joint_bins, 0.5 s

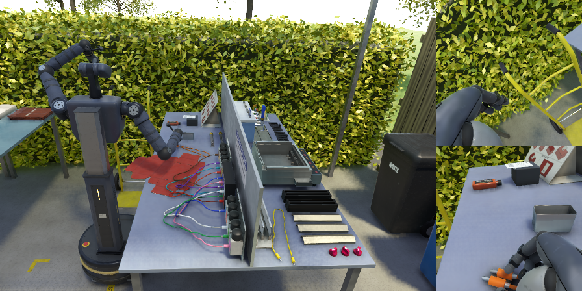R joints -22 32 23 106 60 -48 22, 442 -405 44, 29 54 -79, 89 -46 1, 10, tips 15 29 125, 15 65 126, 6 43 74, -10 40 66, -22 39 60. L joints 129 33 -82 85 91 -99 52, 530 142 589, 0 0 -100, -100 0 0, 96, tips 15 12 123, 21 -106 124, 4 -106 125, -13 -107 122, -28 -104 102. Torso joints 761. Base. Camera -1681 -631 1081, 89 -7 -45, -6 -100 4

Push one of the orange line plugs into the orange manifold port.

122 128 133 115 144 136 110 26 128 128 128 128 128 128 128 128 128 128 128 128 128 128 128 128 128 128 128 128 128 128 255 128 128 128 128 128 128 128 128 128 128 128 128 128 128 128 128 128 128 128
